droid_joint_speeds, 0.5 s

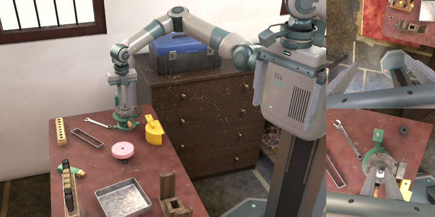R joints 15 99 -30 99 -83 74 -67, 413 -672 128, 0 0 -100, -95 32 0, 21. L joints 149 33 -117 93 -42 98 -129, 501 202 546, 0 0 -100, 0 -100 0, 128. Torso joints 662. Base. Camera 1123 571 972, -51 -68 -52, -79 61 -1

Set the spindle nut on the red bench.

[-0.07, 0.02, 0.04, 0.00, 0.02, -0.04, 2.06, 0.83, 0.00, 0.00, 0.00, 0.00, 0.00, 0.00, 0.00, 0.00, 0.000, 0.000, 0.000, 0.000]
